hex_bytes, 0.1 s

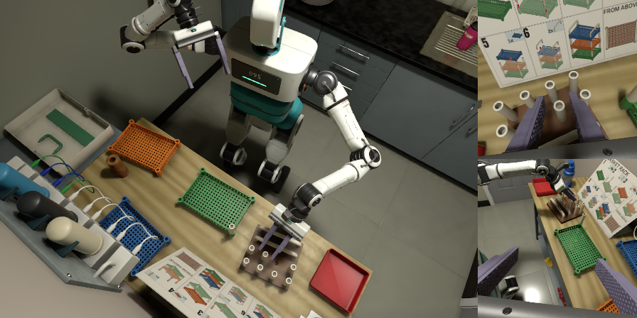R -92 738 705, 34 71 -62, -88 0 -48, 128. L 114 1037 188, -46 71 -54, -76 0 65, 40. Base. Camera 1163, 1 88 47, 100 -1 0

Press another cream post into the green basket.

8008008008008008000007D2805862800800800AFC800800800
